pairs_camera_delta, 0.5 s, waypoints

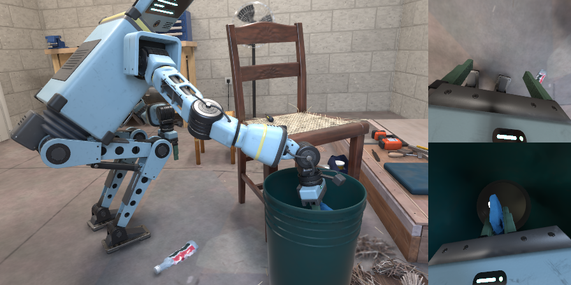R 320 233 879, 27 95 16, -51 29 -81, 15. L -216 58 1427, 5 95 30, 61 21 -76, 110. Camera 782, -5 -95 -30

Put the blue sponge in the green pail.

R: position x=+8 y=+42 z=+10 rotation rx=+0.2 ry=+0.2 rz=+0.0 grip=+47 | L: position x=+0 y=+0 z=+0
